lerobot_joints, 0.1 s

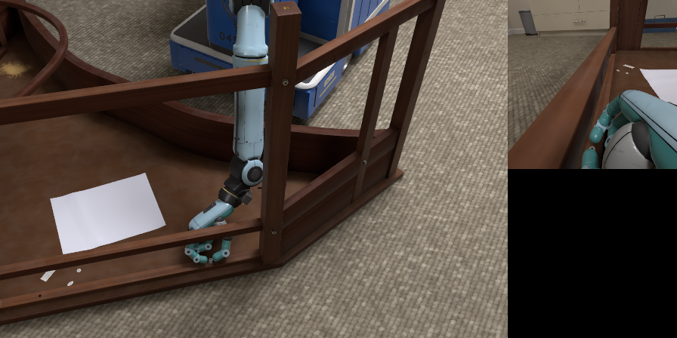R joints -30 103 26 26 63 -35 22, 975 314 44, 45 38 -81, 66 -75 0, 4, tips 21 40 129, 22 70 130, 8 53 80, -12 49 69, -26 48 63. Camera 1666 824 1287, -60 -34 -72, -51 86 2
{"j1.pos": -30.1, "j2.pos": 103.5, "j3.pos": 26.1, "j4.pos": 26.1, "j5.pos": 62.6, "j6.pos": -34.6, "j7.pos": 21.7, "grip.pos": 4, "thumb_x.pos": 21.3, "thumb_y.pos": 39.6, "thumb_z.pos": 128.6, "index_x.pos": 22.0, "index_y.pos": 70.1, "index_z.pos": 130.2, "middle_x.pos": 7.9, "middle_y.pos": 52.7, "middle_z.pos": 79.8, "ring_x.pos": -11.9, "ring_y.pos": 49.5, "ring_z.pos": 69.3, "little_x.pos": -25.9, "little_y.pos": 48.0, "little_z.pos": 63.3}

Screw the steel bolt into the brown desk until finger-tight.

{"j1.pos": -25.5, "j2.pos": 99.6, "j3.pos": 37.0, "j4.pos": 18.5, "j5.pos": 36.0, "j6.pos": -28.0, "j7.pos": 32.1, "grip.pos": 3, "thumb_x.pos": 21.2, "thumb_y.pos": 40.5, "thumb_z.pos": 127.8, "index_x.pos": 21.8, "index_y.pos": 71.4, "index_z.pos": 129.3, "middle_x.pos": 7.9, "middle_y.pos": 52.7, "middle_z.pos": 86.8, "ring_x.pos": -11.9, "ring_y.pos": 48.5, "ring_z.pos": 74.3, "little_x.pos": -25.9, "little_y.pos": 47.0, "little_z.pos": 67.3}
